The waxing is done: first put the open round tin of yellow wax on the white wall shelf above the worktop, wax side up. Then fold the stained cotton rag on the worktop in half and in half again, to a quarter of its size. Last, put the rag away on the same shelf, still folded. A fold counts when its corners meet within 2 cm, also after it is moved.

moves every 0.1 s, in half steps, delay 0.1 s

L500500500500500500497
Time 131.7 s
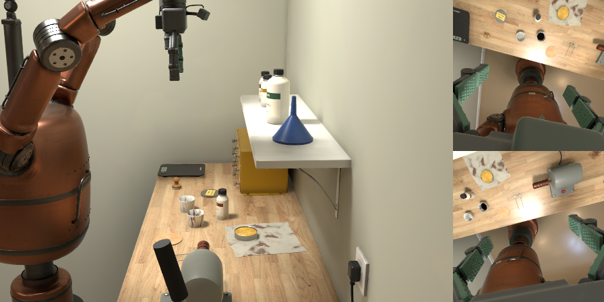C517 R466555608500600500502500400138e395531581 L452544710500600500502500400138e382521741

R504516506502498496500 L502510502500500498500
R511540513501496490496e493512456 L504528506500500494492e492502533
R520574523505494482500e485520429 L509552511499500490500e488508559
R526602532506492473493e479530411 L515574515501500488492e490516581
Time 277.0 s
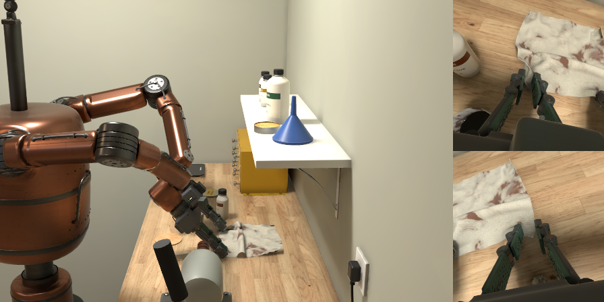C517 R495698632567574501502500400027e430592568 L494695678567574501502500400016e435588740

R502456496 L498472500
R520440503500498500500 L498468500
R541440507498496502500e492458507 L498468500
R575454510498492502497e501470520 L498472498
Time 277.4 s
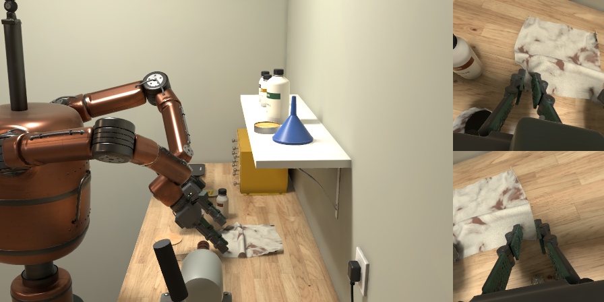C517 R497691631567574502503500400027e428587567 L493691678567574501502500400016e434585741

R599470515498490504495 L500476496500502502500
R620480517500488502500 L502482494500504506500
R626484519500488502500 L501484492501506510497
R624486517502486502500 L501488490501508514500
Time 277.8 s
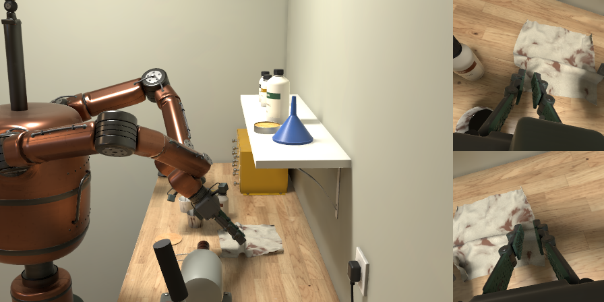C517 R515687634565576505508499400022e431586572 L494687677565576500500500400016e433582742

R618486517502488502500 L503488488499508514495
R597488513502490502500 L503490488499508516500
R575490510500492500497 L503490488499508514500
R545496507 L503492488501510514500
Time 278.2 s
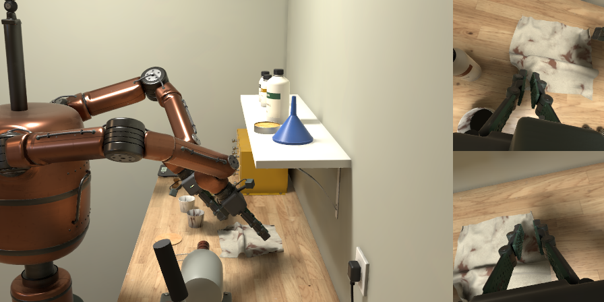C517 R532685637563577509514500401022e434593578 L494686675558581498496500400011e433581744

L501492488501510514500
hold
L502496494498504506503
hold
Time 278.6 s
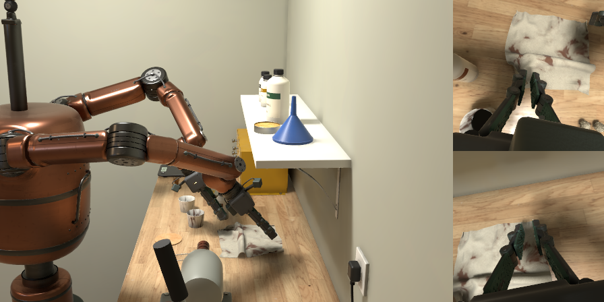C517 R535685637563577510515500401019e435595579 L494685673553585496491500400012e433582745

L500500500
L498500500500500500496
hold
hold
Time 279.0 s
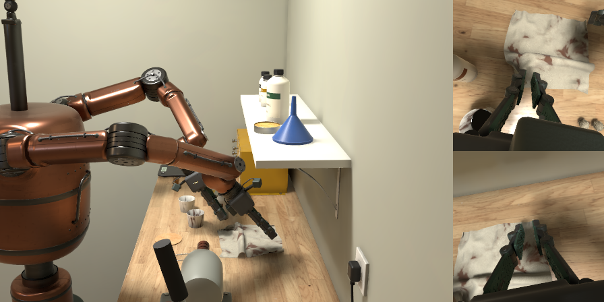C517 R535685637564577510515500401019e435595579 L495685673553585495491500400010e433582745

L500498500
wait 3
R511510519496494498495 L501512482504502502500
R525522538492488499489 L501526464510504503503
R534536554490482499500 L500540452512506505503e517526429
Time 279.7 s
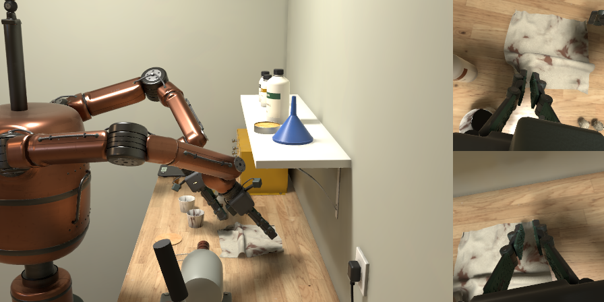C517 R535685637564577510516499401018e435595579 L495685673553585495491500400010e433582744

R536544551490482499500 L503544454512504503497
R527546538492488499500 L502542468
R516542527 L499540480504502500500
R507540514 L497540492
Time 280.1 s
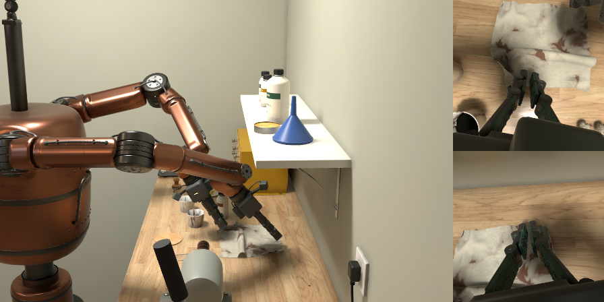C517 R541692646563577511525493403007e439605589 L495693665551586500488507401008e436588732

R502538506500498498509 L500538500500500500510
R500528496502500498500 L500528504498500500500
R499516490504500500518 L499514510494500500522
R501502486506500500500 L499502516
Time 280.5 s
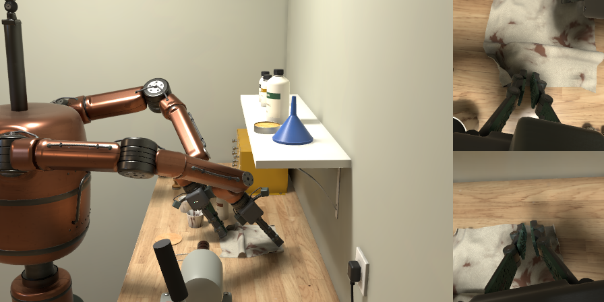C517 R541698647563577511526493404015e439608590 L495698665550586500488507401014e437591731

R501500486506500502514 L499500520494500500523
R503500486 L502502522496500502500
R505500484504500502516 L504502522496500502522
R503502484 L502502522
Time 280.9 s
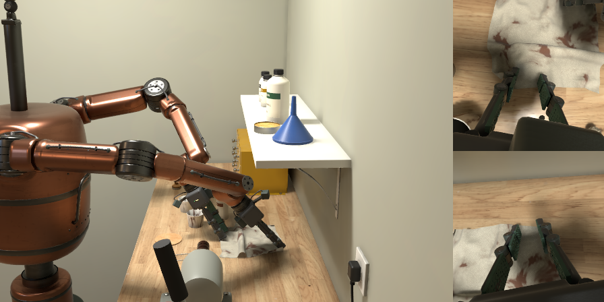C517 R542698644563576514526496403038e438610587 L495698668550586497488504401047e436591736

R505502484502500500515 L502504524498500500523
R505502486 L504504522498500500500
R505502484500500500516 L504504522498500500521
R505502486 L506504522
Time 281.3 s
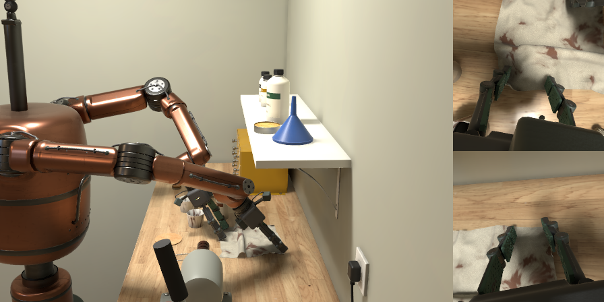C517 R542698642563576515526497403058e438611585 L496699671550587496488502401074e436591740

R505502486 L506506522
R503502490 L505504516
R501502492500500500500
hold
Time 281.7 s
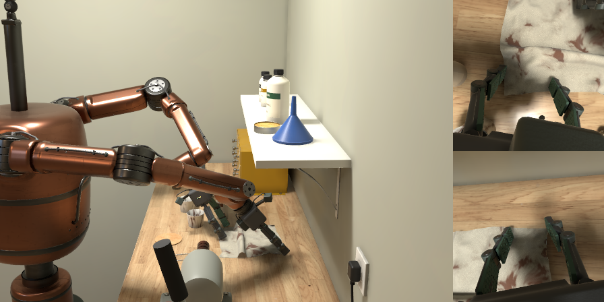C517 R543698640563576515526498403066e438611584 L497699674550587495488501401087e435591743

hold
hold
R498476500500500500496 L502478502500500500492
R492452499500500500490 L506456502502500500490
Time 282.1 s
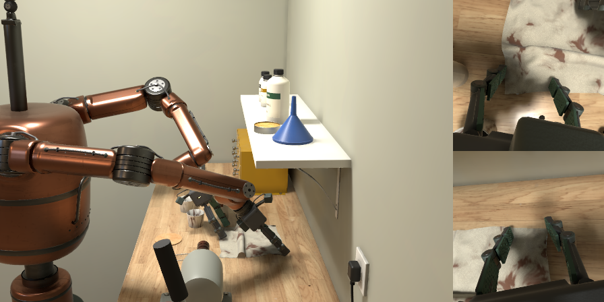C517 R543698640563576515526498403066e437611583 L497699675550587495488501401087e435591743

R474432498500502500490 L516436501500500498490
R450430498500504500491e486414471 L526434498500500498479
R415448494500506500500 L546450499500500496500
R391468490500510502494 L566468499500500494473
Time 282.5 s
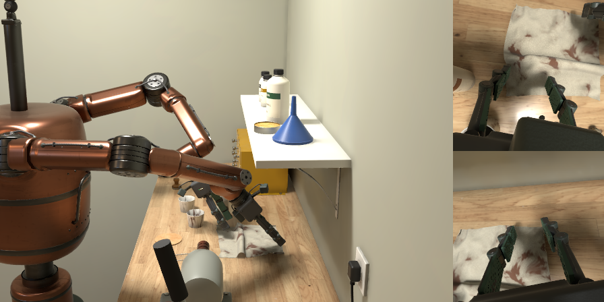C517 R537688639563576514524498403052e435599579 L500689675551586495488501401065e434586744

R371484488500512502500 L580484500497500490500
R365490486500514502493 L586492498497500490476
R363490486500514502500 L588494497497500488500
R363490488502514502493 L590494497497500488481
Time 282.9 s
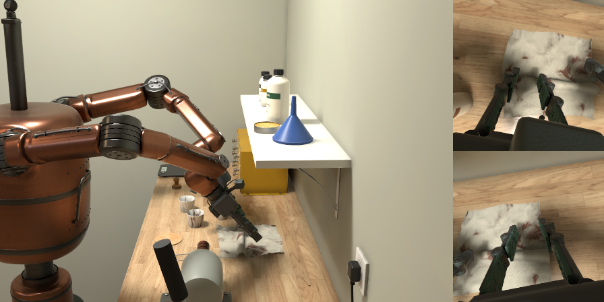C517 R519685637564576511518499402042e432588574 L512687674554584494488501401034e435589743

R365490486502512502500 L590494499497500488500
R373490487502512502496 L588496497497500488483
R393490490500510502500e480476479 L580494500497500490500
R417494494500508502500 L566496499497502490500
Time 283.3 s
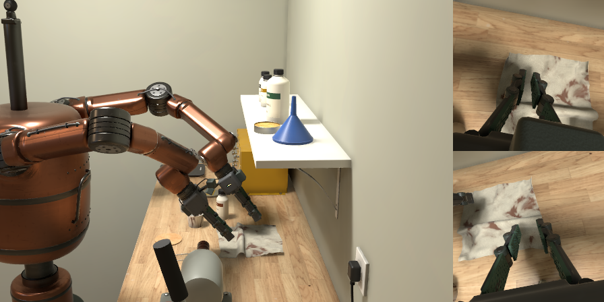C517 R495684635565576507511500401034e426581565 L528686674559581493488500401012e437597738

R450498498 L544498501
hold
L506498498500500498500
hold
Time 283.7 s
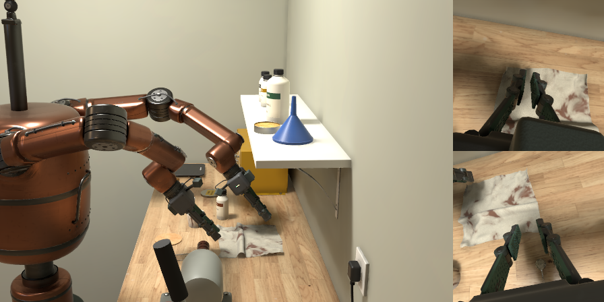C517 R489683634564576506509500400034e425580564 L534686674561579492487500401012e438600736

R498498500
hold
L510510497502498500497
L525528492506494500500
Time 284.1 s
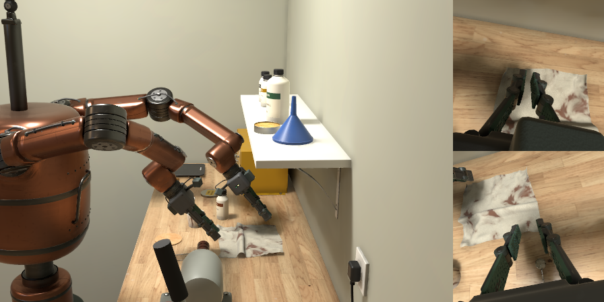C517 R489683634564577506509500400034e425580564 L534686674561579493488500401011e438600736

L537544489510492499500
L539552487510492497500
L529550492508492497500
L516546497
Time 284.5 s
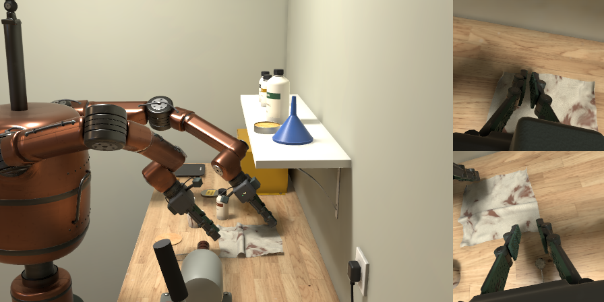C517 R489683634564577506509500400034e425580564 L540694672561579499492505400009e438609726

L506536502502498498509
L501522508498500500500
L499508514496500500521
L499502518494500500500
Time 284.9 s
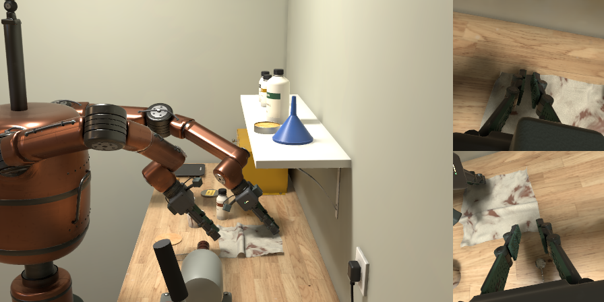C517 R489683634564577506509500400034e425580564 L541698673562579500493505400020e438613724

L499500518494500500522
L499502520
L499502518498500500517
R500500500 L501502520
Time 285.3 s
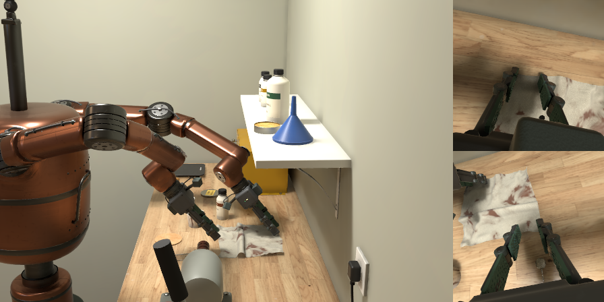C517 R489683634564577506509500400034e425580564 L541698675561579498493502400043e438612727

L501502520500500500520
L503504520498500500500
L503504518498500500514
L503504518
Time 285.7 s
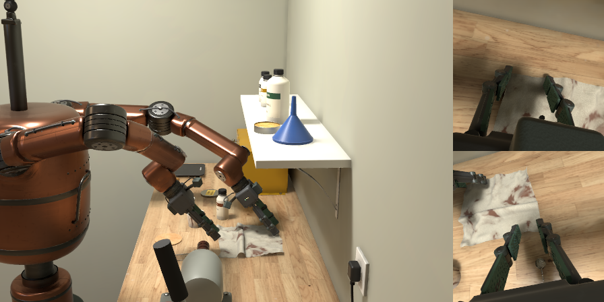C517 R489683634564577506509500400034e425580564 L541699679562579497493501400070e438612731

L501490516
L497464510500500500497
L484442505498500500491
L466428499
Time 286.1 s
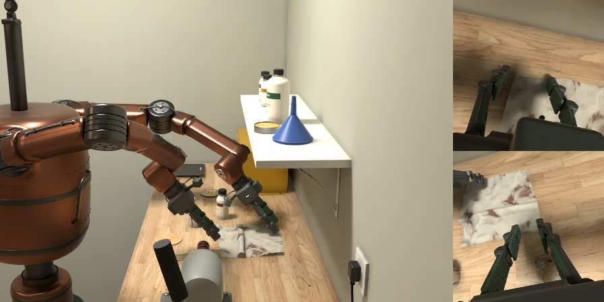C517 R489683634564577506509500400034e425580564 L541695681562579497493501400070e438609734

L436440497498498500489e491416541
Re500500500 L405458495e487406537
L381476493500496502489
L367484492500496502500
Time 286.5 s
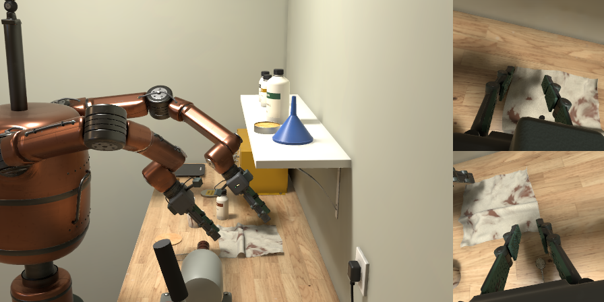C517 R489683634564577506509500400034e425580564 L528687680562578496494500400055e436594740

L363488492500496502489
L361490494500496502500
L365490494500496502489
L369490494500496502500
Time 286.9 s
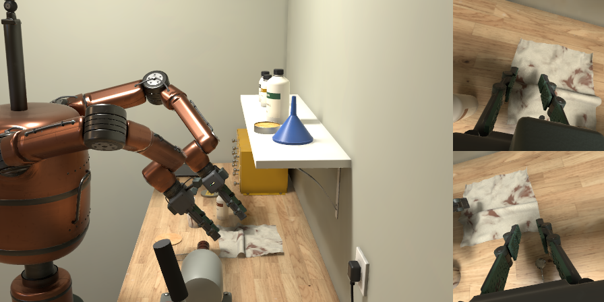C517 R489683634564577506509500400034e425580564 L506685679562578497496499400041e433583744

L383490495502496502493
L405492495502496502500
L436494497
L464498499
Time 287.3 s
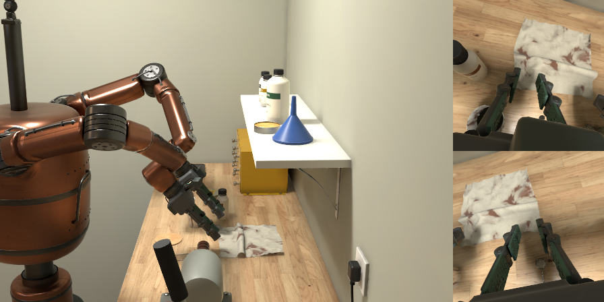C517 R489683634564577506509500400034e425580564 L490683678562578498498500400034e431577745

L486500499
hold
hold
hold
R510522503500504500500 L508522501500496498500e507512485
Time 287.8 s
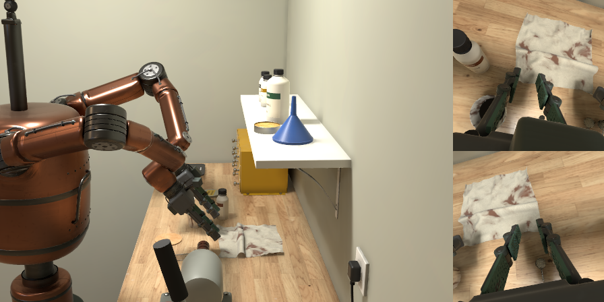C517 R489683634564577506509500400034e425580564 L488683678562579499498500400034e431577745

R520544505500506500497 L514544503500492496497
R527562506500508500500 L520562503500490494500
R529562506 L518564503500490494500
R518552505500504500500 L514552501
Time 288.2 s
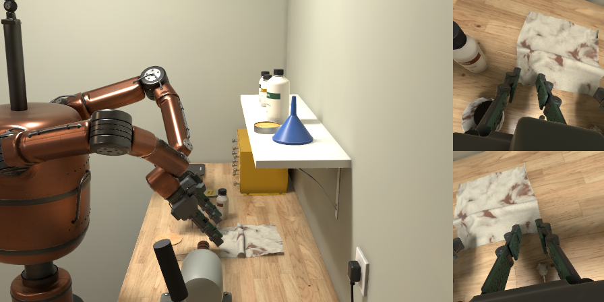C517 R493691635564577504505500400031e429586568 L491692678563577502503500400034e434583741

R508540503 L504540502
R502534502 L502532502
R500530500500500500493 L500530500500500500493
R500522502 L500522496
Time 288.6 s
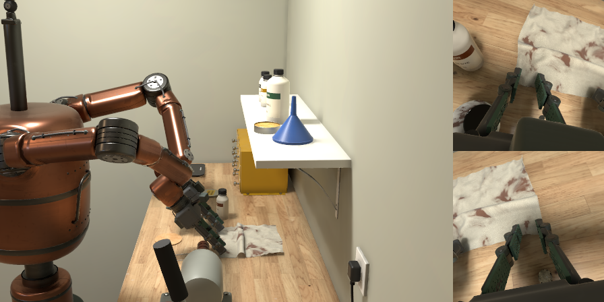C517 R494698636564577503505500400031e431591570 L492698678564577503504500400027e435588739

R500512506500500500485 L499512492500500500488
R499508510 L499506490
R499508512500500500490 L501506490500500500490
R499508512 L501506490
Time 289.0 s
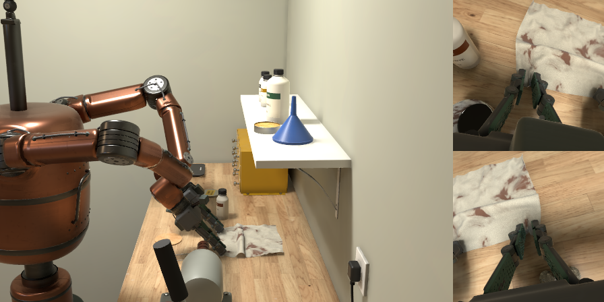C517 R494699637565576503505500400012e431592571 L492699677565576503504500400012e436589738

R499508512500500500494 L501506490500500500494
R499506512 L501506488500500502495
R499506512 L501506488
R499506508500500502495 L501506492
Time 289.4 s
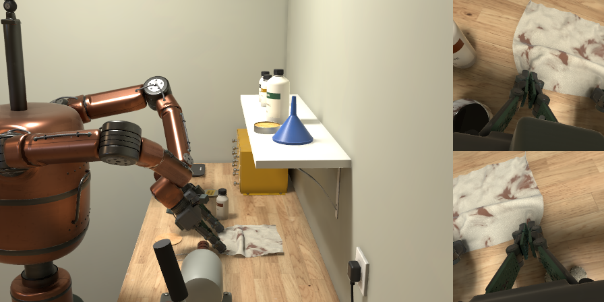C517 R494699639565576503504500400003e432592573 L492699675564576503505500400002e436590736

hold
hold
hold
R494478500 L494478498
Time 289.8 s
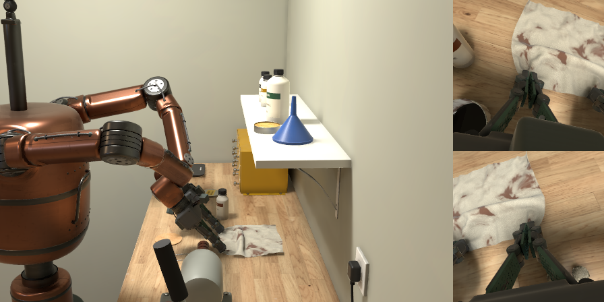C517 R494699639565576503504500400001e432592573 L492699675564576503505500400002e436590736

R490450499 L490448501
R486414495e477434484 L486414503
R481392493 L482390503
R480382495 L478384504
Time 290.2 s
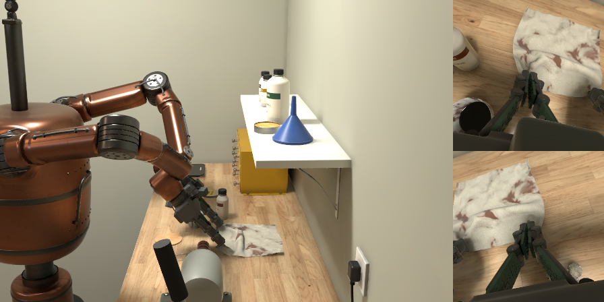C517 R492688639564576503505500400001e429584571 L490688675564577503504500400002e434582739

R484382495 L482382505e466416527
R490382495 L488382503500500500500
R496382496500502500500 L496380504
R502380498 L504380502500502500500
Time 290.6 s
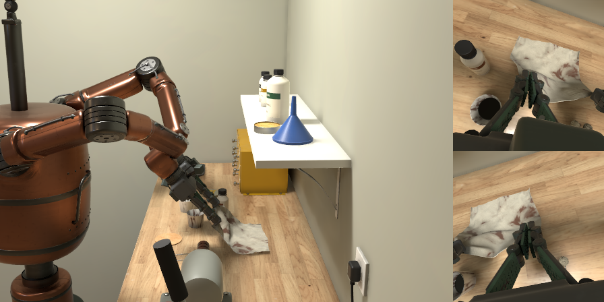C517 R490669638564576503505500400001e423573566 L488669675564577502504500400002e428569743

R510380501500504500500 L512380503
R516382501e465446493 L520382503500502500500
R518384503 L522386502500502500500
R514398501500502500500 L520398501
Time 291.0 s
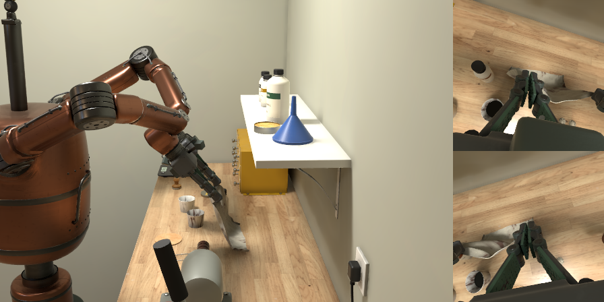C517 R492652638564577502503500400001e418566564 L490652676564577502503500400002e424562747

R512416501 L514418501500502500500
R508448501 L510446499
hold
R502490500
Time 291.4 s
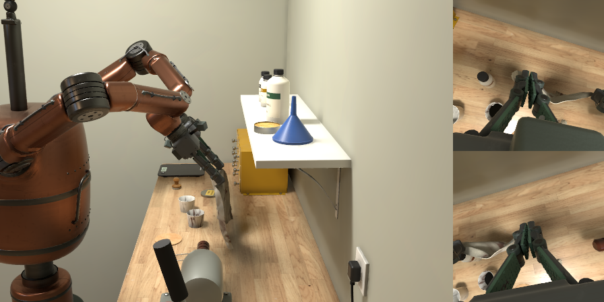C517 R494639638564577502502500400001e414560563 L493639676564577501502500400002e420557750

hold
hold
R498500500
hold
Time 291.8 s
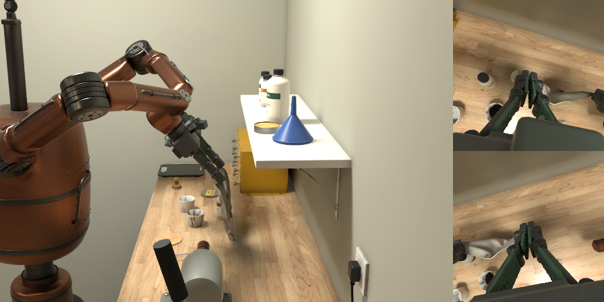C517 R494639638564576502502500400001e414560563 L493639676564577501502500400002e420557750

hold
R500502502
hold
hold
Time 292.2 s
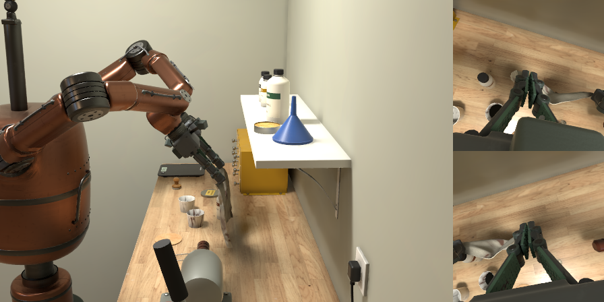C517 R494639638564576502502500400001e414560563 L493639676564577501502500400002e420557750

R500500500
L500500502
hold
hold
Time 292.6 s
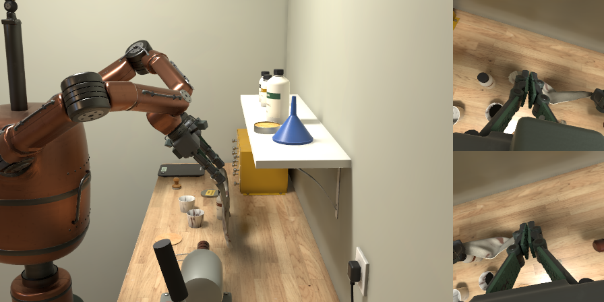C517 R494639638564576502502500400001e414560563 L493639676564577501502500400002e420557751

hold
L498500500
hold
hold
